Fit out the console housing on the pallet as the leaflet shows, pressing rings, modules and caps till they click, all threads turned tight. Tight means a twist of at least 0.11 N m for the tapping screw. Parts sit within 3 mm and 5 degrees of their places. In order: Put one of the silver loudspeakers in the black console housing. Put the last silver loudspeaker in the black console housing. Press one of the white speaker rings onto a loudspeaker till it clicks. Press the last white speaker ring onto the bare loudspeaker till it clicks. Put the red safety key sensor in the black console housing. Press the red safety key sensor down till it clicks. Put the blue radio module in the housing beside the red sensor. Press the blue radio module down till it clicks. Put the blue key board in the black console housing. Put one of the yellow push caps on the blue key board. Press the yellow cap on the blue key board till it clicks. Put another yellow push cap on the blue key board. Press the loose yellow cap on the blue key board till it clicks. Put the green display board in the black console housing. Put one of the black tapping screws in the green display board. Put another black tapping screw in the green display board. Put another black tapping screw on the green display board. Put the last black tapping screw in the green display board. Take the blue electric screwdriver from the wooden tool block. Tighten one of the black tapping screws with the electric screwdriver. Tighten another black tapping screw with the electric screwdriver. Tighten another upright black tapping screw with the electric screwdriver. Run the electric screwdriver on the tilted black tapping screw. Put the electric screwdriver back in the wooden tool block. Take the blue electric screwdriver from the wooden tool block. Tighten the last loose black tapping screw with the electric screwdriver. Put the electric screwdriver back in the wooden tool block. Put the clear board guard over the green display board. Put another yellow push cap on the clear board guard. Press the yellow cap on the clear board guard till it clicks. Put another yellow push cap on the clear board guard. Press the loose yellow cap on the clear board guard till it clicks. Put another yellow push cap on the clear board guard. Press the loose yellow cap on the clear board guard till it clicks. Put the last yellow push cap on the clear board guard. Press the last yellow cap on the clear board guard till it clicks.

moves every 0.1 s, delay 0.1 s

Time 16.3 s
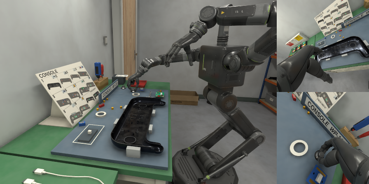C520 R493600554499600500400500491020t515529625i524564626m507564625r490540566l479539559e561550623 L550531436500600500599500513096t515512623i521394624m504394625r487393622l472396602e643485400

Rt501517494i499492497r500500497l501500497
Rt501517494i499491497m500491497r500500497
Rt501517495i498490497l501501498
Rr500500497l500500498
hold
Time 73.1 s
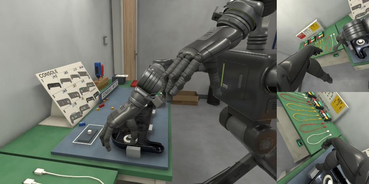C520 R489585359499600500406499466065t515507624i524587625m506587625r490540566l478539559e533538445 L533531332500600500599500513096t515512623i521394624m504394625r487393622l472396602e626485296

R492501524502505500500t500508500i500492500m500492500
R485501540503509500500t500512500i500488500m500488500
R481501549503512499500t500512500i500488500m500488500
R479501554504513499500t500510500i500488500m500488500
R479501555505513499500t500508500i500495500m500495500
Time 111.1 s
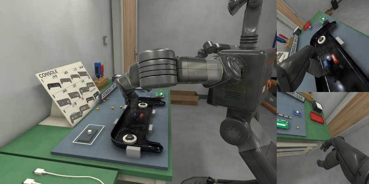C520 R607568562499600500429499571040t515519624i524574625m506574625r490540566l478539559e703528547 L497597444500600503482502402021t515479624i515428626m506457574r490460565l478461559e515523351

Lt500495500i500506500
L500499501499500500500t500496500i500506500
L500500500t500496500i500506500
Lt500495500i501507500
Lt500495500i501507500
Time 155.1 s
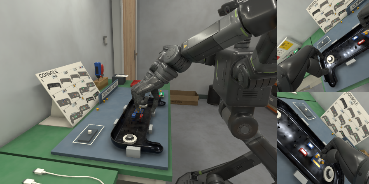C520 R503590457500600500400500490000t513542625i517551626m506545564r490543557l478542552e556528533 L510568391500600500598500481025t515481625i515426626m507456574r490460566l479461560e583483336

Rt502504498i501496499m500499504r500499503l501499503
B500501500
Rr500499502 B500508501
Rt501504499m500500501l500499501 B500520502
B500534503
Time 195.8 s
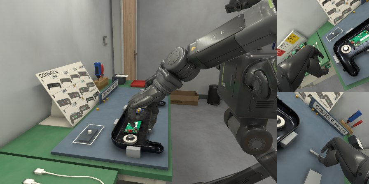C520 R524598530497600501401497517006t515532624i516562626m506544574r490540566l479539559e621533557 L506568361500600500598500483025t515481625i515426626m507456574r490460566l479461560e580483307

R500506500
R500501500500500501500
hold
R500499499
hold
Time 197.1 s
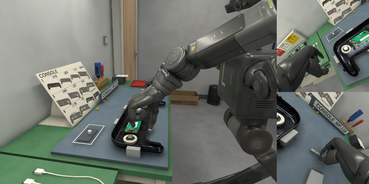C520 R524601530497600501402497517000t515536625i516556626m506544574r490540566l479539559e620534557 L506568361500600500598500483025t515481625i515426626m507456574r490460566l479461560e580483307

Ri500499499r500500499l500500499
hold
Rm500500499
R500497500
R500496500
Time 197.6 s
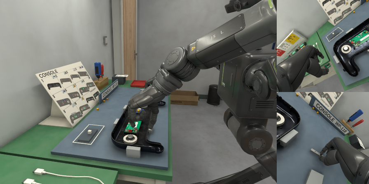C520 R524601530497600501402497517000t515536624i516556626m506544573r490540565l479539559e620534557 L506568361500600500598500483025t515481625i515426626m507456574r490460566l479461560e580483307

R500495500
Rt501501500
hold
hold
hold
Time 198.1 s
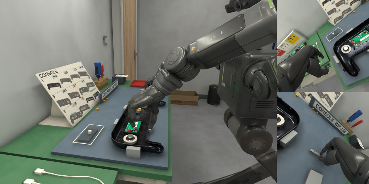C520 R524600530497600501402497517000t515536624i516556626m506544573r490540565l479539558e621534557 L506568361500600500598500483025t515481625i515426626m507456574r490460566l479461560e580483307

hold
hold
R500497499
R500493499
R500484497
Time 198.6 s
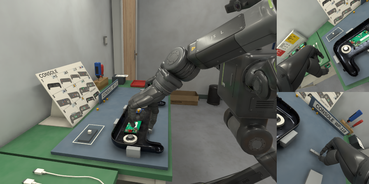C520 R524599530497600501402497517000t515536624i516556626m506544573r490540565l479539558e621534557 L506568361500600500598500483025t515481625i515426626m507456574r490460566l479461560e580483307

R498476492
R495469479500499500500
R491468466e480488499
R487478454e466486495
R485490446500498499500t499502500
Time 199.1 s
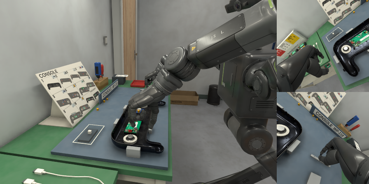C520 R523588523496600501401496516000t515536624i516556626m506544573r490540565l479539558e617531557 L506568361500600500598500483025t515481625i515426626m507456574r490460566l479461560e580483307

R485499442
R485500442500498500500
R485500443t500501499
R486500443500498500500t501501499e449493477
R486500443500498500500e448492470
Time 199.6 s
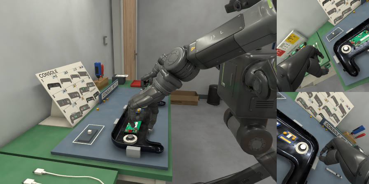C520 R515586495497600501401497514000t514536625i516556626m506544573r490540565l479539558e594527550 L506568361500600500598500483025t515481625i515426626m507456574r490460566l479461560e580483307

R486499444500498500500e452493469
R485498443e452495463
R486501443500498500500e455497461
R485499443
R486499443500498501500
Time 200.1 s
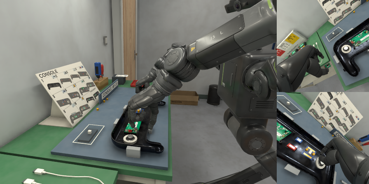C520 R508586467497600501401497511000t515536624i516556626m506544573r490540565l479539558e569524534 L506568361500600500598500483025t515481625i515426626m507456574r490460566l479461560e580483307

R486500443
R486499444499498500500
R486499444499498500500
R487499444
R487499444500498501500
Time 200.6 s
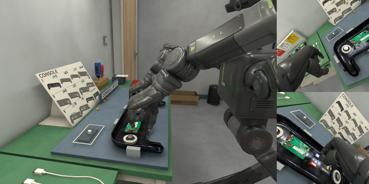C520 R500586438497600501400497508000t515536624i516556626m506544573r490540565l479539558e552524510 L506568360500600500598500483025t515481625i515426626m507456574r490460566l479461560e580483307

R487501445
R488510451500498501500
R490521459
R494527475
R498524490e498520488
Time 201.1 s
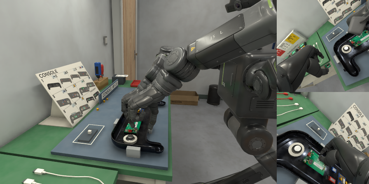C520 R493590412497600501400497505000t515536624i516556626m506544573r490540565l479539558e544528485 L506568360500600500598500483025t515481625i515426626m507456574r490460566l479461560e580483307

R500514499e499515497
hold
hold
hold
hold
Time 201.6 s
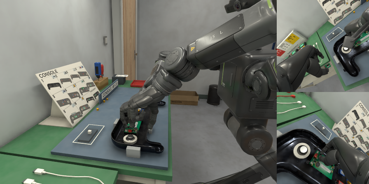C520 R492597409497600501400497505000t515536624i516556626m506544573r490540565l479539558e544534482 L506568361500600500598500483025t515481625i515426626m507456574r490460566l479461560e580483307

hold
hold
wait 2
R502499502
R503499502
hold
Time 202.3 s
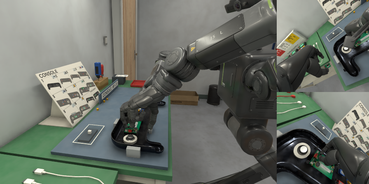C520 R492597409497600501400497505000t515536624i516556626m506544573r490540565l479539558e544534482 L506568360500600500598500483025t515481625i515426626m507456574r490460566l479461560e580483307

hold
Ri500498499
hold
hold
hold
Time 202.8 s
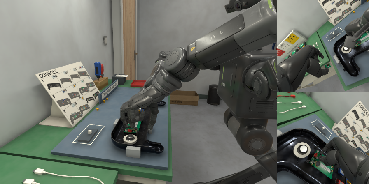C520 R493597409497600501400497505000t515536624i516555625m506544573r490540565l479539558e544534482 L506568360500600500598500483025t515481625i515426626m507456574r490460566l479461560e580483307

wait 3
R501500502499500498500
R500501502499500496500
R500502502
hold
hold
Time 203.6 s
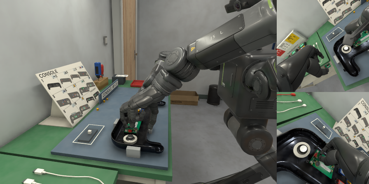C520 R493598410500600500400500505000t515536624i516555625m506544573r490540565l479539558e544534483 L506568360500600500598500483025t515481625i515426626m507456574r490460566l479461560e580483307

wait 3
R501499501
hold
hold
R501500501
R501501501
R501501501
R501501501
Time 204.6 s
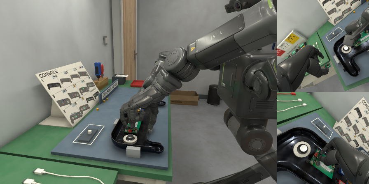C520 R493599410500600500400500505000t515536624i516555625m506544573r490540565l479539558e544535483 L506568360500600500598500483025t515481625i515426626m507456574r490460566l479461560e580483307

hold
hold
hold
hold
hold
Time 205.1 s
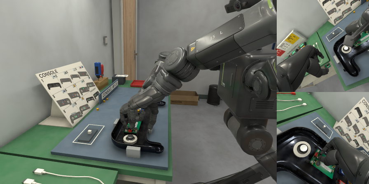C520 R493599410500600500400500505000t515536624i516555625m506544573r490540565l479539558e544535483 L506568360500600500598500483025t515481625i515426626m507456574r490460566l479461560e580483307

hold
R502499500
hold
hold
R501499501
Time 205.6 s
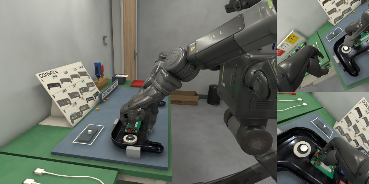C520 R493599410500600500400500505000t515536624i516556625m506544573r490540565l479539558e544535482 L506568360500600500598500483025t515481625i515426626m507456574r490460566l479461560e580483307

hold
hold
Rt500501500i500499500
Rt499500500i500501500
Rt500499500
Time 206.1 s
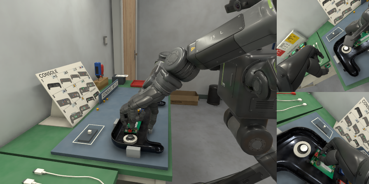C520 R493599410500600500400500505000t515536624i516556626m506544573r490540565l479539558e544535482 L506568360500600500598500483025t515481625i515426626m507456574r490460566l479461560e580483307

Rt500498500i500502500
Rt501497500i500503500
Rt500498500
hold
Ri499502500
hold
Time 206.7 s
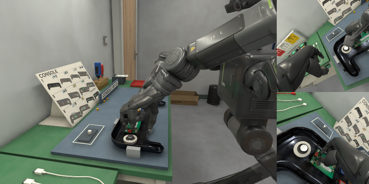C520 R493599410500600500400500505003t515533624i516559625m506544573r490540565l479539558e544535482 L506568360500600500598500483025t515481625i515426626m507456574r490460566l479461560e580483307

hold
R501493502
R502482503
R505476514t500499500i500502500m500500501
R509477532500501500500r500500501l500500501
R513484547
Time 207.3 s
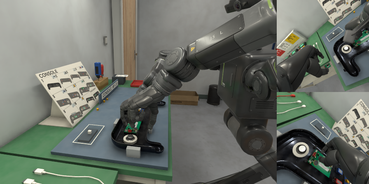C520 R494593413500600500400500505004t515533624i516560625m506544573r490540565l479539558e545531489 L506568360500600500598500483025t515481625i515426626m507456574r490460566l479461560e580483307

R515491556500502500500t500499500
R515497558
R515499558500502500500
R515498557
R516498557500501500500m500500501
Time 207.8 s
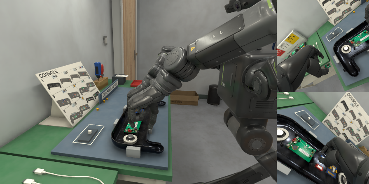C520 R500590438500600500400500508006t515532624i516561625m506544574r490540566l478539559e552528510 L506568361500600500598500483025t515481625i515426626m507456574r490460566l479461560e580483307

R516498558500501500500
R516499558500502500500
R515498558
R516498558501502500500
R516498558
